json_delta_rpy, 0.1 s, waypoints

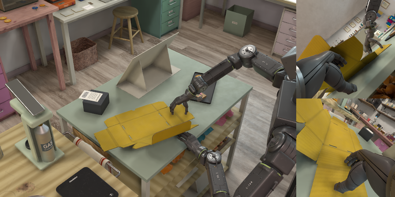R 585 -185 815, -3 14 -99, 91 41 3, 60, tips 12 2 104, 18 75 105, 3 73 105, -10 76 102, -23 78 91. L 475 57 860, 64 -38 -67, -56 37 -74, 60, tips 13 -3 104, 18 -75 105, 3 -76 105, -10 -76 102, -23 -77 91. Base. Camera 220 1168 2027, 30 -72 -62, -92 -39 1

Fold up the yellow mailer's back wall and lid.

{"right": {"position": {"x": -2.1, "y": -0.3, "z": -10.7}, "rotation": {"roll": 0.0, "pitch": 0.7, "yaw": 0.1}, "grip": 0.75, "thumb": {"thumb_x": 0.1, "thumb_y": 0.1, "thumb_z": 0.3}, "index": {"index_x": 0.0, "index_y": 0.2, "index_z": 0.0}, "middle": {"middle_x": 0.0, "middle_y": 4.0, "middle_z": 1.0}, "ring": {"ring_x": 0.0, "ring_y": -0.2, "ring_z": 0.0}, "little": {"little_x": 0.0, "little_y": -0.1, "little_z": 0.1}}, "left": {"position": {"x": 30.6, "y": -23.3, "z": 34.8}, "rotation": {"roll": 3.2, "pitch": 4.0, "yaw": -0.3}, "grip": 0.74, "thumb": {"thumb_x": 0.1, "thumb_y": 0.3, "thumb_z": 0.0}, "index": {"index_x": 0.0, "index_y": -0.2, "index_z": 0.0}, "middle": {"middle_x": 0.0, "middle_y": 1.0, "middle_z": 0.0}, "ring": {"ring_x": 0.0, "ring_y": -0.2, "ring_z": 0.0}, "little": {"little_x": 0.1, "little_y": -0.3, "little_z": 0.1}}, "base": {"forward": 0.2, "left": 0.3, "turn_left": 0.0}}
